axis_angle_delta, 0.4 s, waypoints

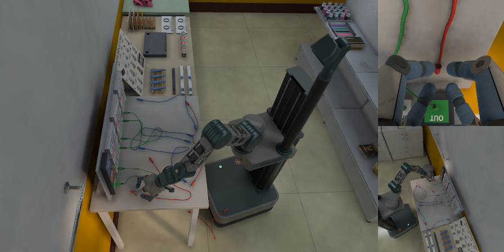R 725 124 846, 57 -26 -78, 79 42 44, 31, tips 0 -26 157, 25 0 157, 0 24 158, -24 0 158. Base. Camera 750 764 2189, -23 -57 -79, -94 33 4

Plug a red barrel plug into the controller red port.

position: 2.3 -0.7 3.7; rotation: 0.33 0.85 0.41 15.2; gripper: 3.2; thumb: 0.0 0.1 0.0; index: 0.1 0.0 0.0; middle: 0.0 0.1 0.0; ring: -0.1 0.0 0.0
base: 0.0 0.0 0.0
